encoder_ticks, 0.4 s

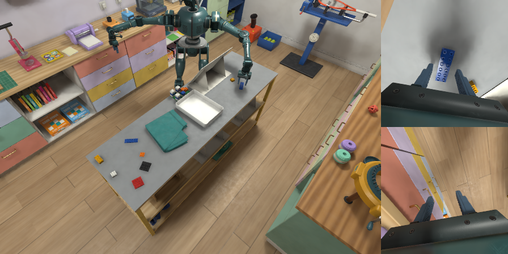R joints 120 111 -113 58 -102 88 -3, 146 -772 857, 1 -1 -100, 74 67 0, 54. L joints 86 53 -101 54 97 -76 -12, 545 476 835, 0 -1 -100, -23 -97 1, 54. Torso joints 356. Base. Camera 2036 78 2114, -60 -3 -80, -5 100 1
3413,3316,761,2711,892,3048,2014,54,3023,2647,894,2666,3152,1178,1911,54,356,0,0,2048

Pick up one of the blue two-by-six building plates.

3413,3316,761,2711,892,3048,2014,54,2989,2634,900,2642,3153,1205,1899,54,356,0,0,2048
